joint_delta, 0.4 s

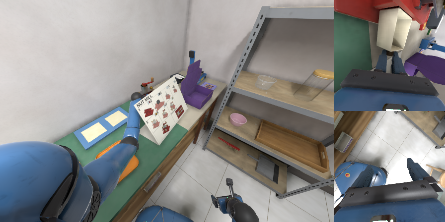R joints 0 -33 142 0 -85 156, 319 -215 760, 41 0 -91, 38 -91 17, 94. L joints 19 41 71 27 -74 -134, 778 353 900, 69 -23 -69, 60 -35 72, 18. Torso joints 554. Base. Camera 110 26 1486, 70 23 -67, 31 -95 0

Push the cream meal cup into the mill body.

L505511478505508490482 B500500500
